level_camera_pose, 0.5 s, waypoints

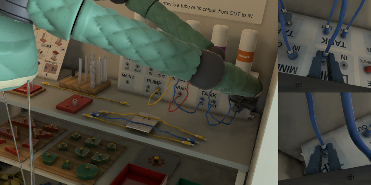R 512 631 1501, 3 76 65, -90 -26 34, 13. L 399 538 1543, 25 77 59, -92 0 39, 13. Base. Camera 1535, 3 37 93, 100 -9 0
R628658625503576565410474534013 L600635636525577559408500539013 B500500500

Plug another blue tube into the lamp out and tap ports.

R629658627503576565410474534000 L601634638525577559408500539000
